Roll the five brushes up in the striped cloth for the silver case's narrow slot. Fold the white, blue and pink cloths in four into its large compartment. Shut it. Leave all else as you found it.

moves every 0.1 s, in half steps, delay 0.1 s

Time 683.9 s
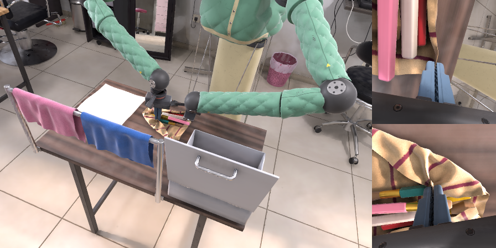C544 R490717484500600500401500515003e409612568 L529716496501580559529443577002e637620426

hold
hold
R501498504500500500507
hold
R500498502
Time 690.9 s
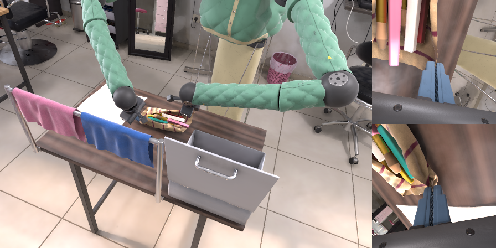C544 R469711475516589544450545426002e414607556 L527707489508586550531450581002e633611423

L498494500
L498488499500500498500
L497484495500502498500
L496482493497502497500
L494484491497502497500e481490497
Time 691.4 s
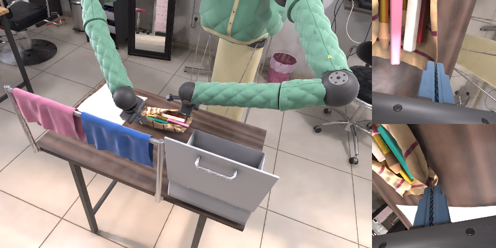C544 R469711475516589544450545426002e414607556 L526705487509586550531450581002e632611423

L493486489499502496500e481490497
L493490489
L495492489502500500500
L495492487502500500500
L494494485501500498500
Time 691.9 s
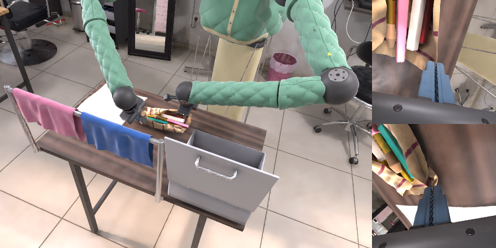C544 R469711475516589544450545426002e414607556 L524703484511586550530449581002e630608422

L493494487501500498500
L493496489502500500500
L496496491502500500500
L497498495
L498498499
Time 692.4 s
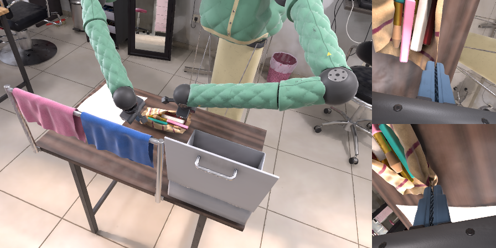C544 R469711475516589544450545426002e414607556 L523702480512585552530447580002e630608422

hold
L500496502
hold
hold
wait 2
L498498499500502498500
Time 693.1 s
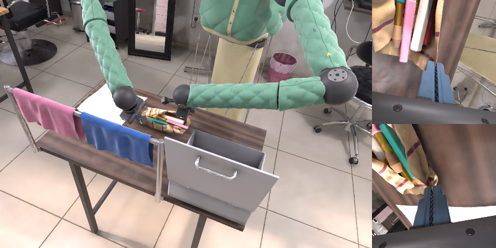C544 R469711475516589544450545426002e414607556 L523702480512585552530447580002e630608422

L496500493
L493502487499502496500
L494504483497504495500
L491506482496504493500
L492506484497504495500
